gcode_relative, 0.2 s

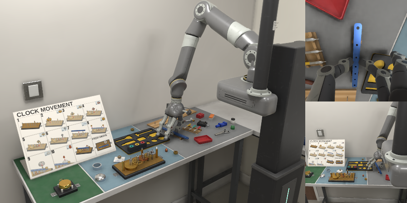R 459 148 893, -1 6 -100, -18 98 6, 12, tips 0 -19 175, 30 104 172, 0 16 177, -30 105 172. Camera -691 1082 1599, 78 -53 -34, -56 -83 0

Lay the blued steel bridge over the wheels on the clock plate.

G91 G1 X-0.1 Y0.3 Z26.5 A0.0 B0.0 C0.0 S0.0
M100 (index) 0.0 -2.4 0.9
M100 (ring) 0.0 -2.4 0.9
